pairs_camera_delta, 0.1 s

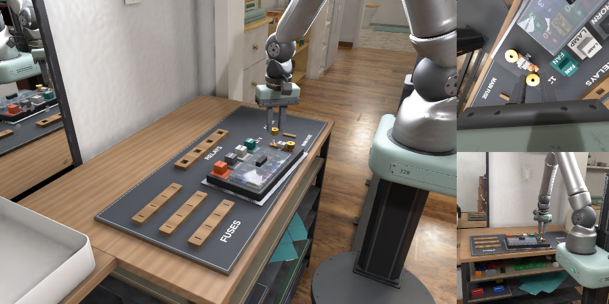R 132 -71 984, 0 87 50, -98 10 -17, 22. Base. Camera 521, 0 -87 -49

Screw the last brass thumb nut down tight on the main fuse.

position x=-1 y=+11 z=+4 rotation rx=-0.5 ry=-3.9 rz=-2.2 grip=-22 | base forward=+0 left=+0 turn_left=+0.0
